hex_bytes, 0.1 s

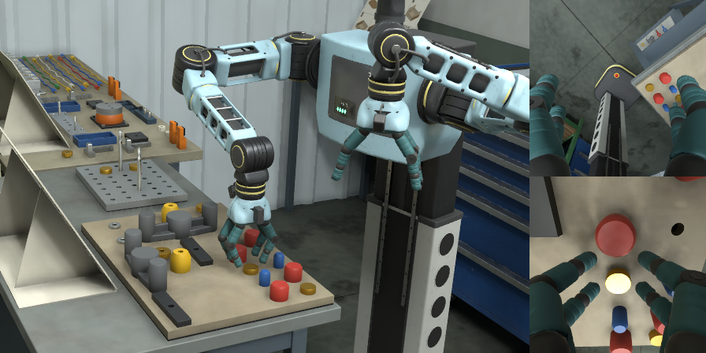R 1 782 1648, 0 100 0, 90 0 44, 39, tips 19 -28 131, 19 28 132, -19 28 131, -19 -28 131. L 213 497 1384, 0 100 0, -97 0 23, 112, tips 19 66 131, 19 -66 131, -19 -66 131, -19 66 131. Base. Camera 831, 2 35 94, 100 -5 0

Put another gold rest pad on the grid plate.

8047FF80A800800800A6C800800800800800800800800800800800800800800800800800800000800800800800800800800800800800800800800800800
